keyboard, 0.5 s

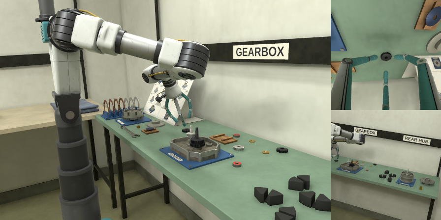R 67 350 1292, 27 92 29, -7 -28 96, 58, tips 0 -35 200, 31 18 200, -31 18 199. Base. Camera 416, -1 22 97, 100 6 0

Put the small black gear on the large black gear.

> d12 f32 w14 k15 q1 j13
